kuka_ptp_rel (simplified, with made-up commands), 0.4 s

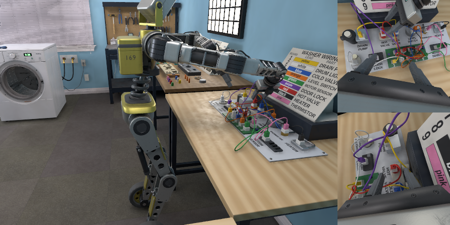R joints 80 24 -92 44 123 -68 -78, 601 -129 107, 2 58 -82, 100 -4 0, 54. L joints 88 7 -92 105 54 -79 76, 435 -97 190, 51 -24 -83, -42 -91 0, 90. Torso joints 451. Base. Camera -142 -1190 515, 21 90 -39, 97 -22 0

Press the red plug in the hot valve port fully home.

R: PTP_REL {A1 -2.55, A2 -3.13, A3 0.37, A4 -2.58, A5 -1.11, A6 2.00, A7 -0.52}
R: GRIP(46.0)
L: PTP_REL {A1 0.01, A2 -0.05, A3 -0.01, A4 0.03, A5 -0.02, A6 -0.05, A7 0.06}
